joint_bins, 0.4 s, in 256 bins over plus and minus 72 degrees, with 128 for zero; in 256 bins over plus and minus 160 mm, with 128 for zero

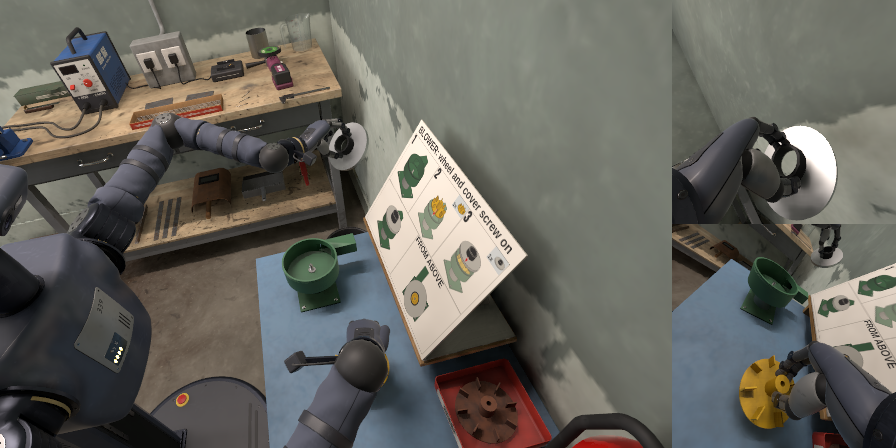R joints 85 37 -79 86 104 -66 -32, 571 -90 75, 0 0 -100, 22 98 0, 19, tips 15 29 124, 24 64 126, 6 62 125, -10 43 56, -22 42 51. L joints 117 70 -122 106 14 -69 110, 641 481 194, 64 29 -71, -47 -59 -66, 46, tips 16 -16 124, 23 -77 125, 6 -77 125, -10 -43 56, -22 -42 51. Torso joints 572. Base. Camera 555 -423 779, 2 71 -70, 98 -15 -12

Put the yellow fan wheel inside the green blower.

131 121 130 126 131 123 125 11 128 128 128 128 128 128 128 128 128 128 128 128 128 128 128 128 128 128 128 128 128 128 83 128 128 128 128 128 128 128 128 128 128 128 128 128 128 128 128 128 128 128
